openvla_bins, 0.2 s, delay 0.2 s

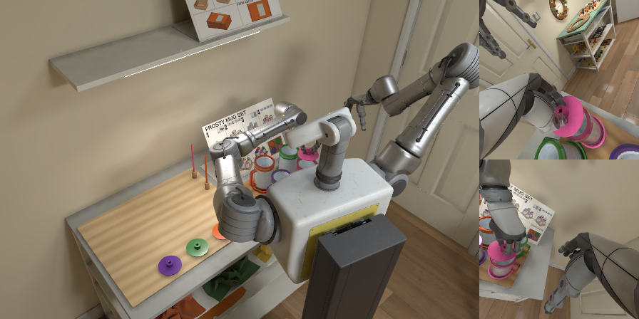R 465 -161 1646, -1 77 64, -42 -58 69, 104, tips 9 -10 133, 25 112 135, 7 113 135, -11 113 131. L 296 -39 1722, 2 75 66, -98 13 -12, 16, tips 16 -34 134, 26 -67 135, 7 -65 135, -12 -46 60. Base. Camera 1320, 1 -76 -64

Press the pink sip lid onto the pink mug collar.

128 128 128 128 128 128 255 128 128 128 128 128 128 128 128 128 128 128 128 128 128 128 128 128 128 2 128 128 128 128 128 128 128 128 128 128 128 128 128 128 128
